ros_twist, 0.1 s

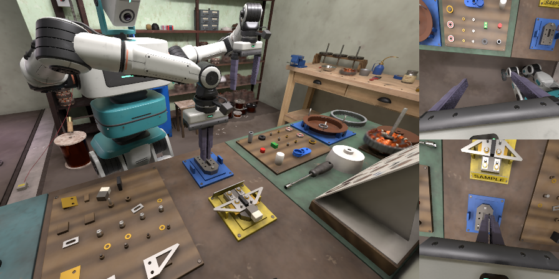R 447 65 68, 0 0 -100, -24 -97 0, 4. L 316 401 219, 0 0 -100, 0 -100 0, 128. Base. Camera 832 -282 444, -62 59 -52, 68 74 2

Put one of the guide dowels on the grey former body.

right_twist: {linear: {x: -0.001, y: 0.002, z: -0.021}, angular: {x: 0.00, y: 0.00, z: 0.00}}
right_gripper: {position: 0.000}
left_twist: {linear: {x: 0.000, y: 0.000, z: 0.000}, angular: {x: 0.00, y: 0.00, z: 0.00}}
left_gripper: {position: 0.128}
cmd_vel: {linear: {x: 0.000, y: 0.000}, angular: {z: 0.00}}
